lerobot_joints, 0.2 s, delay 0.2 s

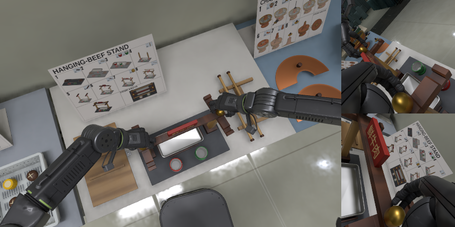R joints 106 48 -126 108 87 -29 9, 513 -139 262, -1 -2 -100, 63 78 -2, 37, tips 13 14 105, 21 64 105, 5 65 106, -8 34 52, -19 33 47. L joints 96 53 -112 102 124 -50 -64, 465 159 262, 0 0 -100, 8 100 0, 37, tips 13 -14 104, 21 -64 105, 5 -64 106, -9 -34 53, -18 -33 47. Torso joints 842. Base. Camera 329 95 1047, 27 -7 -96, -25 -97 0
{"right_j1.pos": 106.0, "right_j2.pos": 47.7, "right_j3.pos": -125.8, "right_j4.pos": 108.0, "right_j5.pos": 86.9, "right_j6.pos": -28.6, "right_j7.pos": 9.5, "right_grip.pos": 46, "right_thumb_x.pos": 12.5, "right_thumb_y.pos": 14.4, "right_thumb_z.pos": 104.6, "right_index_x.pos": 20.6, "right_index_y.pos": 63.5, "right_index_z.pos": 105.3, "right_middle_x.pos": 5.2, "right_middle_y.pos": 64.7, "right_middle_z.pos": 105.5, "right_ring_x.pos": -8.2, "right_ring_y.pos": 34.2, "right_ring_z.pos": 51.6, "right_little_x.pos": -18.5, "right_little_y.pos": 32.9, "right_little_z.pos": 47.3, "left_j1.pos": 95.6, "left_j2.pos": 53.3, "left_j3.pos": -112.3, "left_j4.pos": 102.0, "left_j5.pos": 123.9, "left_j6.pos": -49.9, "left_j7.pos": -63.6, "left_grip.pos": 46, "left_thumb_x.pos": 12.9, "left_thumb_y.pos": -14.4, "left_thumb_z.pos": 104.3, "left_index_x.pos": 20.5, "left_index_y.pos": -64.0, "left_index_z.pos": 105.4, "left_middle_x.pos": 5.3, "left_middle_y.pos": -64.0, "left_middle_z.pos": 105.5, "left_ring_x.pos": -8.7, "left_ring_y.pos": -34.3, "left_ring_z.pos": 52.8, "left_little_x.pos": -18.2, "left_little_y.pos": -33.4, "left_little_z.pos": 47.2, "t1.pos": 842.1, "forward.pos": 0.0, "left.pos": 0.0, "turn_left.pos": 0.0}

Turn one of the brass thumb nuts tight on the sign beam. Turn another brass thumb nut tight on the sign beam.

{"right_j1.pos": 89.1, "right_j2.pos": 43.7, "right_j3.pos": -103.1, "right_j4.pos": 86.3, "right_j5.pos": 126.0, "right_j6.pos": -59.1, "right_j7.pos": -70.7, "right_grip.pos": 45, "right_thumb_x.pos": 12.4, "right_thumb_y.pos": 13.9, "right_thumb_z.pos": 104.6, "right_index_x.pos": 20.1, "right_index_y.pos": 63.4, "right_index_z.pos": 105.3, "right_middle_x.pos": 5.4, "right_middle_y.pos": 63.4, "right_middle_z.pos": 105.5, "right_ring_x.pos": -8.2, "right_ring_y.pos": 34.1, "right_ring_z.pos": 53.6, "right_little_x.pos": -17.8, "right_little_y.pos": 32.9, "right_little_z.pos": 48.7, "left_j1.pos": 102.7, "left_j2.pos": 56.9, "left_j3.pos": -121.2, "left_j4.pos": 111.9, "left_j5.pos": 107.5, "left_j6.pos": -34.4, "left_j7.pos": -29.8, "left_grip.pos": 45, "left_thumb_x.pos": 12.8, "left_thumb_y.pos": -14.8, "left_thumb_z.pos": 104.3, "left_index_x.pos": 19.5, "left_index_y.pos": -64.0, "left_index_z.pos": 105.4, "left_middle_x.pos": 4.8, "left_middle_y.pos": -63.9, "left_middle_z.pos": 105.4, "left_ring_x.pos": -8.7, "left_ring_y.pos": -34.3, "left_ring_z.pos": 54.4, "left_little_x.pos": -17.7, "left_little_y.pos": -33.1, "left_little_z.pos": 48.5, "t1.pos": 841.3, "forward.pos": -0.1, "left.pos": 0.0, "turn_left.pos": 0.0}
